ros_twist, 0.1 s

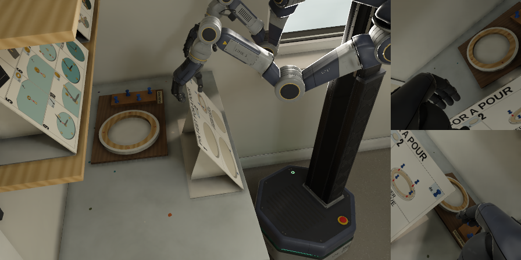R 345 -387 263, 0 0 -100, 100 0 0, 96, tips 15 -12 123, 21 106 124, 4 106 125, -13 107 122, -28 104 102. L 535 -145 311, -19 8 -98, -91 35 21, 44, tips 15 -18 124, 21 -77 125, 4 -77 125, -12 -77 122, -28 -80 110. Base. Camera 994 745 1088, -33 -64 -69, -86 51 -5

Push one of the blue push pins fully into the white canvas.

right_twist: {linear: {x: 0.000, y: 0.000, z: 0.000}, angular: {x: 0.00, y: 0.00, z: 0.00}}
right_gripper: {position: 0.096}
right_thumb: {thumb_x: 0.000, thumb_y: 0.000, thumb_z: 0.000}
right_index: {index_x: 0.000, index_y: 0.000, index_z: 0.000}
right_middle: {middle_x: 0.000, middle_y: 0.000, middle_z: 0.000}
right_ring: {ring_x: 0.000, ring_y: 0.000, ring_z: 0.000}
right_little: {little_x: 0.000, little_y: 0.000, little_z: 0.000}
left_twist: {linear: {x: 0.017, y: -0.012, z: -0.004}, angular: {x: 0.00, y: 0.00, z: 0.00}}
left_gripper: {position: 0.045}
left_thumb: {thumb_x: 0.000, thumb_y: 0.000, thumb_z: 0.000}
left_index: {index_x: 0.000, index_y: 0.000, index_z: 0.000}
left_middle: {middle_x: 0.000, middle_y: 0.000, middle_z: 0.000}
left_ring: {ring_x: 0.000, ring_y: 0.000, ring_z: 0.000}
left_little: {little_x: 0.000, little_y: 0.000, little_z: 0.000}
cmd_vel: {linear: {x: 0.000, y: 0.000}, angular: {z: 0.00}}
